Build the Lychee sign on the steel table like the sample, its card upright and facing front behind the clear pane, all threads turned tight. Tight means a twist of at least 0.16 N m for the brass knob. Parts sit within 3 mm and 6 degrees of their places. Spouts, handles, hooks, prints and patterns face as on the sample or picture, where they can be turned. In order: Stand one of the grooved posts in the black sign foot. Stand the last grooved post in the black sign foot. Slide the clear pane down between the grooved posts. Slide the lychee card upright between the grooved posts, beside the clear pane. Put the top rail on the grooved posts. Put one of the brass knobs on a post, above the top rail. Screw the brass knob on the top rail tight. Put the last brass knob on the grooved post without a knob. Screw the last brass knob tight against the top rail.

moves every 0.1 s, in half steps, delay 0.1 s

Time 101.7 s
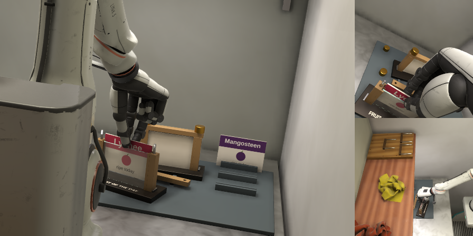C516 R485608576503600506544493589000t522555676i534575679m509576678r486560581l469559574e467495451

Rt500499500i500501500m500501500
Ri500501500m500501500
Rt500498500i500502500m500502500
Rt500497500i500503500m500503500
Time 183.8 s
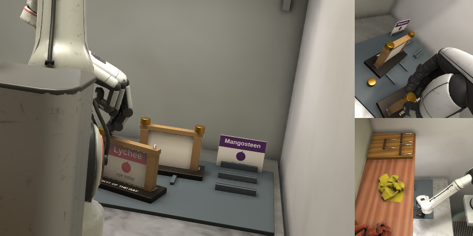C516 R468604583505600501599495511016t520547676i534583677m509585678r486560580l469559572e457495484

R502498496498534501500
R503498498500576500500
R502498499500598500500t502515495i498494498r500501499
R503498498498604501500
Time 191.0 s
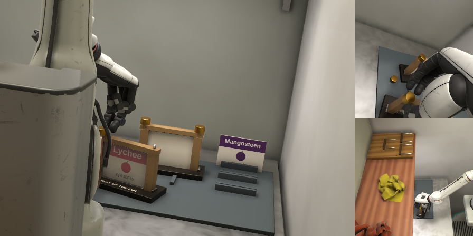C516 R468603582503600503562496579031t521540677i533593678m508592678r486557591l470556584e464488463

R502466503500496500500
R507466512502494499500
R512476528502492499500
R518492545503490498500
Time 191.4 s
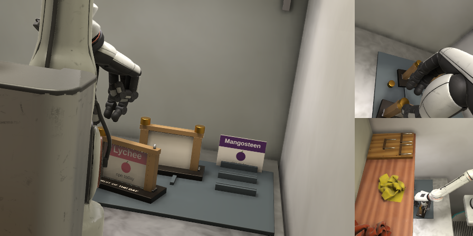C516 R469596584504600504559495581031t521540677i533593678m508592678r486557594l470556584e465488460

R523508563503486498500
R529520571505482497500
R530530573506480499500
R524538560506482499500
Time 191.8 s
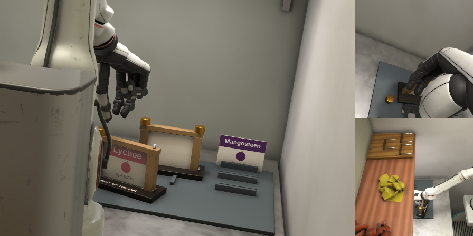C516 R474599599505600506549493587031t521540677i533593678m508592678r486557594l470556584e465490470

R516540539508488498500
R510546520506492499500
R503558505504494500500
R502566499
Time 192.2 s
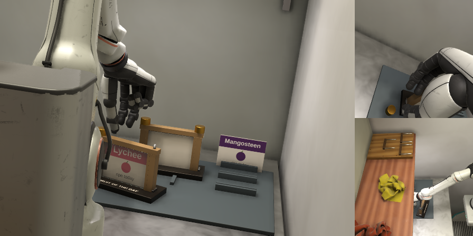C516 R477610607505600509541490591031t521540677i533593678m508592678r486557594l470556584e466493481

R501568497
R500556496
R501554497r499502502
R503526501
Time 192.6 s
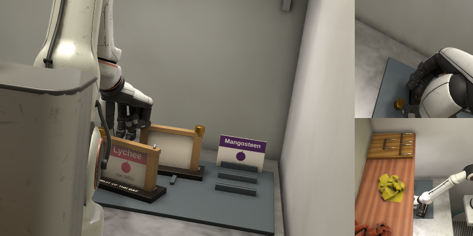C516 R477623607506599510540489591031t521540677i533593678m508592678r486556593l470556584e466496488

hold
hold
R502512499r500502502
R502522499
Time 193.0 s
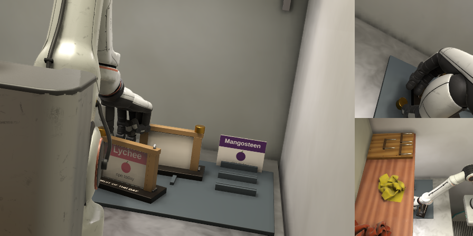C516 R477624607506599511541488591031t521540677i533593678m508592678r486556593l470556584e466497489

R502534499
R503536501498498504500t500503500i500498500m501498500
R503532501t500505500i500495500m501495500r500500501
R503522501t500505500
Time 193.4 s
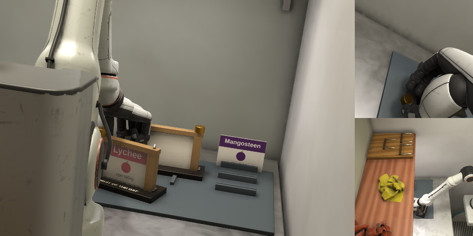C516 R477631607505599511541488590029t521541677i533592678m509591678r486557593l470556584e466500493

R502512499t500505500i500495500m500495500
Rt500499500i500495500m500495500
Rt500499500i500495500m500495500
Rt500503499i500499499m500499499r499501500
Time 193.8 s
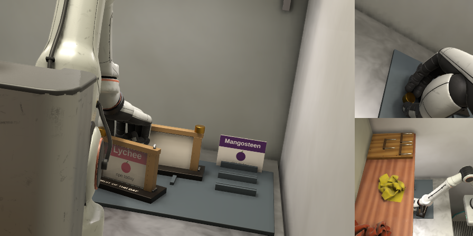C516 R477633607504599511541488591020t521545677i534586678m509586678r486556593l470556584e466500494

Rt501509498i499498499m499498499r499501498l501500498
Rt501515496i499496498m499496497r500500496l501501496
R502504499t501516495i499494498m499494497r500500496
R502494499t501514496i499493498r500500496l501501496
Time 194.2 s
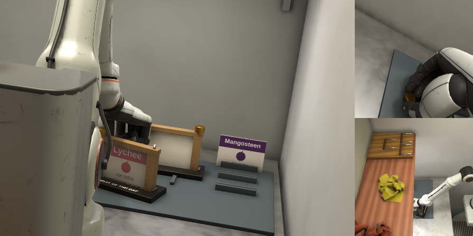C516 R477633607504599510541489591017t522547676i533586678m509585677r486557590l470556581e466500494

R502478499r500500496l501501497
R502450499r500501496l500501497
R501428497r500501496l500501497
R501422497
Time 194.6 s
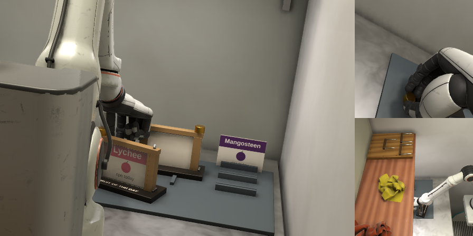C516 R477626608504599510540489591017t522548676i534586678m508585677r486557586l470558577e466499492

R499426498r500501496l500501497
R501446497498498501500
R500466496500494500500m500494498r499501497l500501497
R504478491500486500500t500513497r499502498
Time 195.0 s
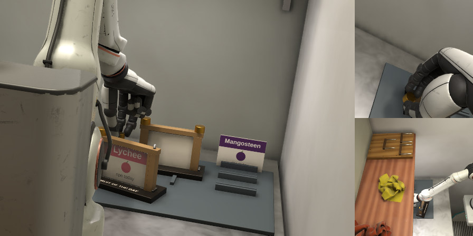C516 R477613607504599510539490591017t522548676i534586678m508585677r486558581l469559574e467494483

R506476490500478500500
R509480488500478500500
R507486489500482500500r500502499
R506488487500486500500
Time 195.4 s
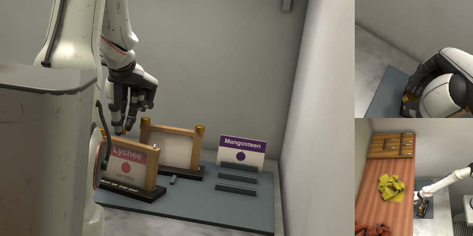C516 R478609605503599510525489596017t521548676i534586678m509585678r486560580l469559573e468493479

R506490487501486502500
R506488487501486502500
R507490489500486500500
R507492489498486501500
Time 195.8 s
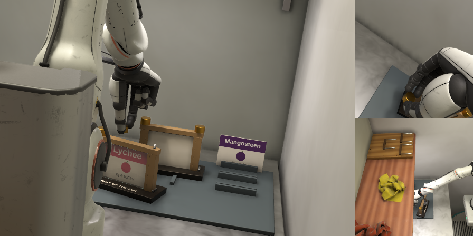C516 R479607603501599511515489598017t521548676i534586678m509585678r486561579l469559572e470492476

R507492489498486501500
R506490487500486500500
R506490487500486500500
R508490486500484500500
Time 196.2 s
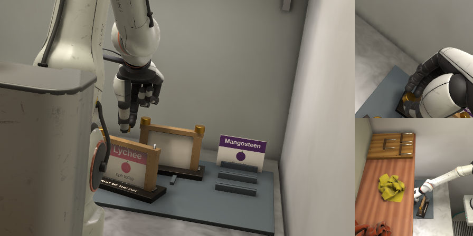C516 R481606601500599510504490599017t521548676i534586678m509585678r486561579l469559572e471491474

R510490482500480500500
R511490479501476502500
R513488478501472502500
R515486475500468500500
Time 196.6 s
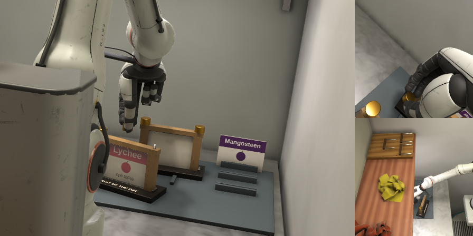C516 R483604598498599511488489599017t521548676i534586678m509585678r486561579l469559572e472490472

R518484471500466500500
R519484470501464502500
R519486470498462501500
R519488470498462501500
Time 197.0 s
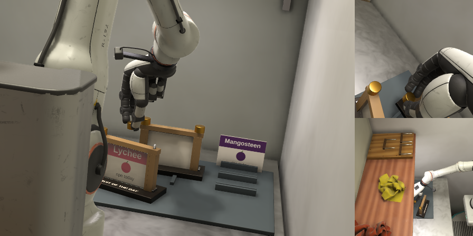C516 R486600592495599511463488592017t521548676i534586678m509585678r486561579l469559572e475490471

R518490468498464501500
R520490467498464501500
R520490467498462501500
R520490467496462500500
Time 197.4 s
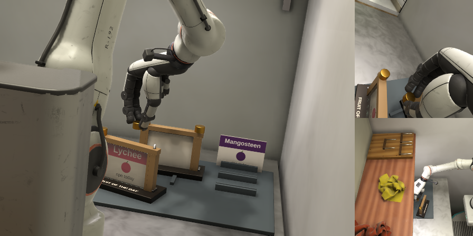C516 R490598586492599510439487578017t521548676i534586678m509585678r486561579l469559572e479491473

R520492467496464500500
R518492468497464499500
R518492468497462499500
R518494468496462500500
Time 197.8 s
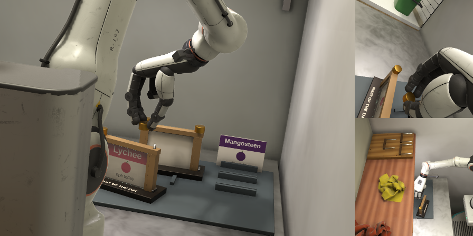C516 R494596579490599508420488558017t521548676i534586678m509585678r486561579l469559572e483493476

R520496467496462500500
R520498467496462500500
R520500467496464500500
R519506470496464500500
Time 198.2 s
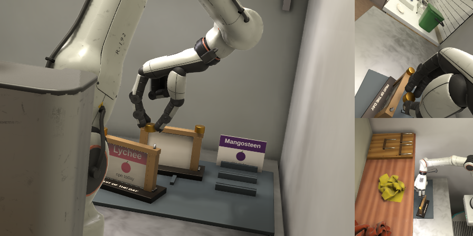C516 R498595573488599505406487533017t521548676i534586678m509585678r486561579l469559572e488496481

R515512475497468499500
R510516482497474499500
R505516488496482500500
R501516495
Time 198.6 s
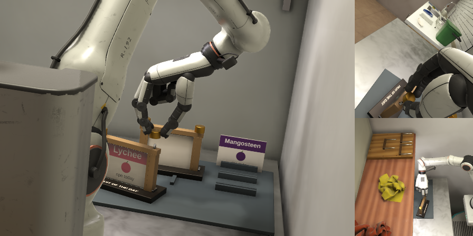C516 R500597568487599502402487512017t521548676i534586678m509585678r486561579l469559572e491499486

R501512497
R500504496499500498500
hold
R499498498
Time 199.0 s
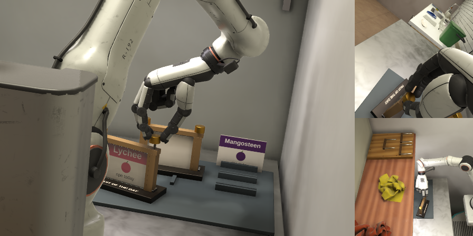C516 R500599568487599500401487510017t521548676i534586678m509585678r486561579l469559572e492501488

hold
hold
R500498496504500500500
R501500495506498499500
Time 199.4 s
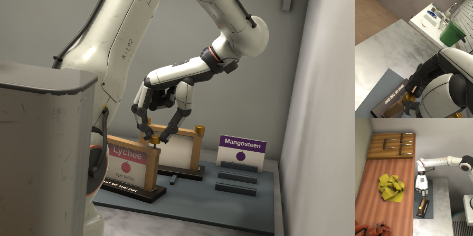C516 R500600568488599501401488510017t521548676i534586678m509585678r486561579l469559572e492501488

R501500495506498499500
R501502497504500500500
R499504498
R499506498
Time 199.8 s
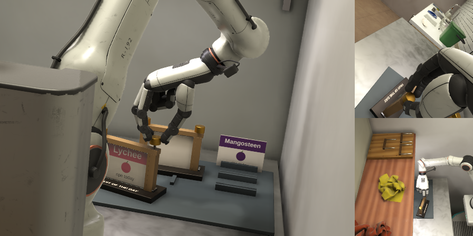C516 R501600568488599505401488509017t521548676i534586678m509585678r486561579l469559572e492500486

R499508498
R499510498t500512496i498492497
R499508498
R499506498
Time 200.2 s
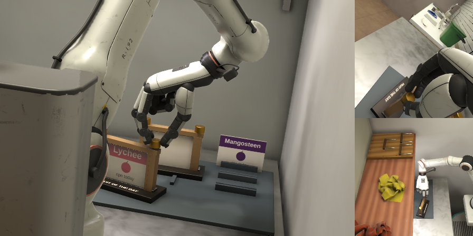C516 R501602568488599505401487509016t521547676i533585678m509584677r486561579l469559572e492500487

hold
hold
R498506497500542500500
R497506495499584498500
R496504493499598498500i499493498m500497499
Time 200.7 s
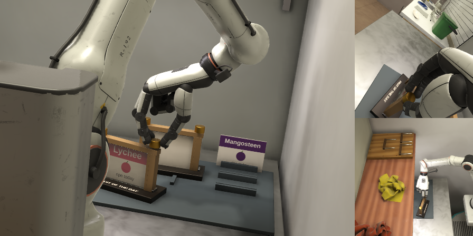C516 R501602568489599506405488530017t521547676i533585677m508584677r486561579l469559572e491498484

R497504495501598497500
R497506495501596497500
R497506495499592498500
R498506497499576498500
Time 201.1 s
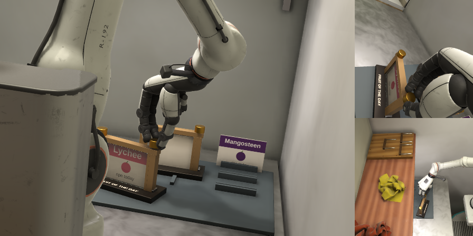C516 R500603567496599509449490586017t520547676i533585677m508584677r486561579l469559572e478489464

R498506497501556497500
R499506498501544497500
R499506498501540497500
R499506498499538498500
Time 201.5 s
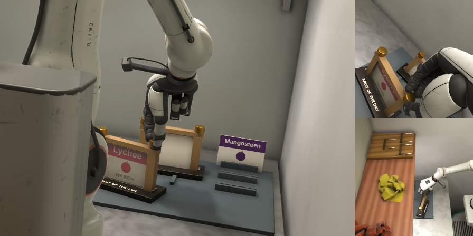C516 R500603567500600509488491599017t520547676i533585677m508584677r486561579l469559572e470487452

R499506498499534498500
R501506497499526498500
R501506497499518498500
R501506497499514498500
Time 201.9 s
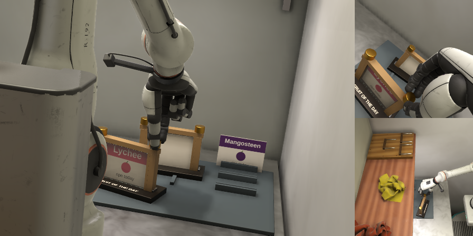C516 R500603567503600509511491599017t520547676i534585677m508585677r486561579l469559572e467486448

R501506497500514500500
R501506497500514500500
R501506497499514498500
R501506497497514499500
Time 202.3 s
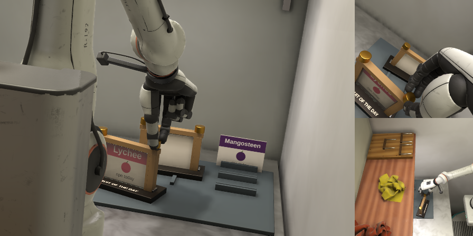C516 R500603567504600509522491597017t520547676i534585677m508585677r486561579l469559572e466486446

R501506497498514501500
R501506497500514500500
R499506498500514500500
R499506498498514501500
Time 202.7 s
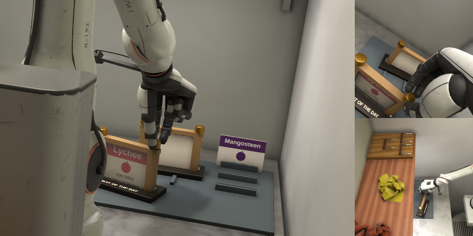C516 R500603567505600508532491594017t520547676i534585677m508585677r486561579l469559572e466486445

R501506497498516501500
R501506497497516499500
R501506497499520498500
R501506497500528500500t503513497
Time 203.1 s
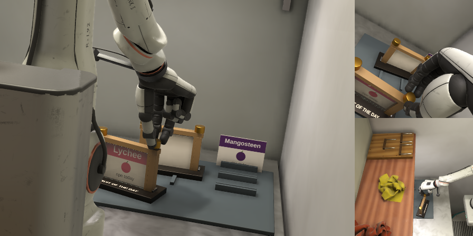C516 R500603567506600507543491590017t520547676i534585677m508585677r486561579l469559572e466486446

R502506499498534501500
R500506500497536499500
R500506500499536498500
R500506500500538500500
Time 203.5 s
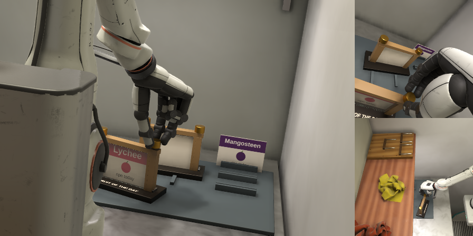C516 R500603567507600505564491576017t521547676i534585677m508585677r486561579l469559572e467486448

R500506500500554500500
R500506500497572499500
R501506502497582499500
R501506502497588499500
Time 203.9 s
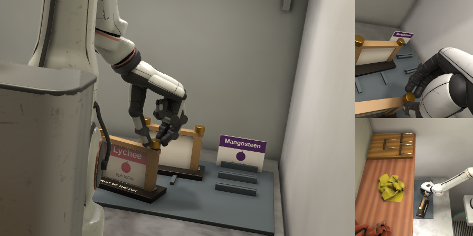C516 R500603567509600502591491541017t521547676i534585677m508585677r486561579l469559572e467487457

R501506502498592501500
R503506501498596501500
R503506501496602500500
R503506501497602502500
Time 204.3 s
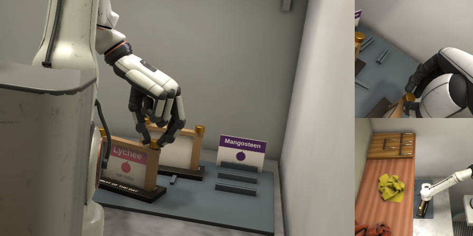C516 R500602568508600496595491471017t521547676i533585677m508584677r486561579l469559572e465493480

R504506500498600501500
R505506497498600501500
R505506497498602501500
R505506497499602503500
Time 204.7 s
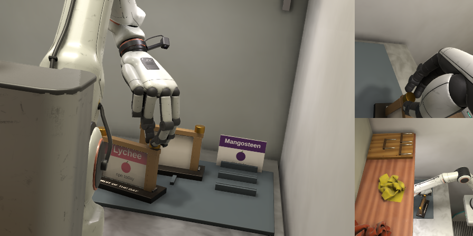C516 R500602568504600491548491413017t521547676i534585677m508584677r486561579l469559572e469505501

R505506497499602503500t500514496i498492498
R505506497499602503500
R504506495499600503500
R503504493502596503500
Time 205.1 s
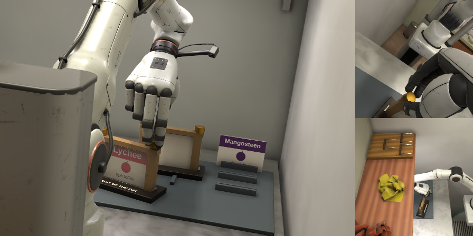C516 R500603568497600491474491404017t520547676i533585678m508585677r486561579l469559572e481515510

R503506493502588503500t501510497i499494498m500497499
R501506495502560503500t501504499i500498499m500499500
R501504497501532502500t501500500i500501500m500501500
R501504497501512502500t500499500i500502500
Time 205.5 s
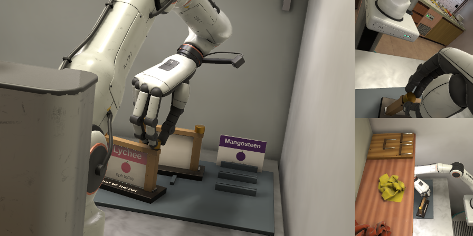C516 R500603568492600495428491431018t520546676i533585677m508585677r486561579l469559572e489514506

Rt500498500i500502500m500502500
Rt500498500i500503500m500503500
Rt500497500i500504500m500504500
hold
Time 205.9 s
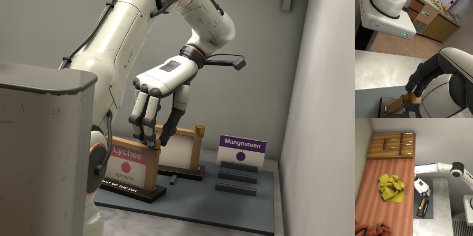C516 R500603568491599495426490433023t520544676i533588678m508588677r486561579l469559572e490513505

Rr500498505l501498503
R498498497502478496500t501499500m500501501l501496505
R496496498504436491500m500501501r500497510l501497508
R493494500504406491500l500499504
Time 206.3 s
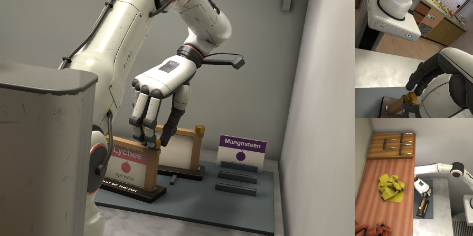C516 R501603568494600495436492424027t521542676i533591677m508590677r486559584l469556576e489513506

R493494500501398495500r500500505l500500503
R496494498501398497500r500500503l500500502
R496496498499398498500m500501500r500500503l501499504
R496496498498396497500l501500502
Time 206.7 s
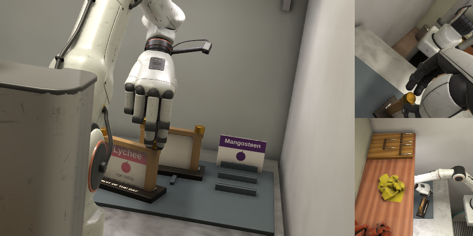C516 R500602568499600496506496400028t521542676i533591677m508591678r486558591l469556581e478510506

R499498498498398497500r500499502l501500503
R498498497499398498500
R498498497501400497500
R498496497501396497500
